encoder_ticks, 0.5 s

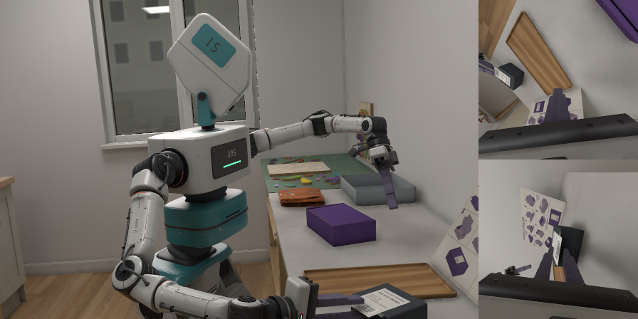R joints 26 46 -17 71 123 -60 -172, 605 -277 78, 54 81 -21, -12 -18 -98, 24. L joints 104 49 -99 89 107 -62 44, 583 178 175, 30 -42 -86, -3 89 -45, 0. Torso joints 309. Base. Camera 872 -1131 559, -52 84 -17, 86 51 -7
2347,2567,1851,2851,3453,1371,90,24,3229,2607,926,3066,3269,1344,2547,0,309,0,0,2048

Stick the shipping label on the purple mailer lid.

2350,2570,1845,2853,3455,1376,93,0,3230,2607,926,3066,3270,1343,2547,0,308,0,0,2048
